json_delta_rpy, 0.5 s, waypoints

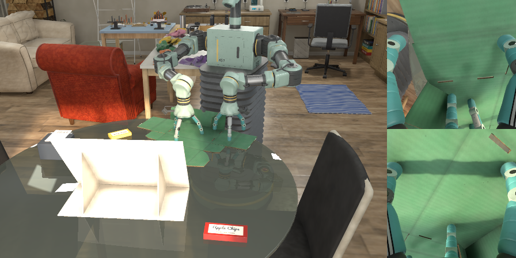R 586 -35 14, 0 0 -100, -100 1 0, 142, tips 0 -83 146, 71 41 146, -71 41 146. L 515 164 31, 0 0 -100, 93 36 0, 140, tips 0 78 146, 68 -39 147, -68 -38 147. Base. Camera 2006 712 762, -82 -40 -41, -44 90 -2

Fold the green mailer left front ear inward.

{"right": {"position": {"x": -0.9, "y": -0.4, "z": -16.7}, "rotation": {"roll": 0.0, "pitch": 0.1, "yaw": -0.2}, "grip": 0.95, "thumb": {"thumb_x": 0.0, "thumb_y": 6.0, "thumb_z": 3.0}, "index": {"index_x": -20.8, "index_y": -10.2, "index_z": 6.0}, "middle": {"middle_x": 13.3, "middle_y": -10.9, "middle_z": 5.1}}, "left": {"position": {"x": -14.1, "y": -29.2, "z": -0.6}, "rotation": {"roll": 0.0, "pitch": 0.0, "yaw": -12.5}, "grip": 1.00, "thumb": {"thumb_x": 0.0, "thumb_y": -0.5, "thumb_z": -0.3}, "index": {"index_x": -0.2, "index_y": 0.5, "index_z": -0.2}, "middle": {"middle_x": -1.9, "middle_y": -2.0, "middle_z": -1.8}}, "base": {"forward": 0.3, "left": -0.2, "turn_left": 0.0}}
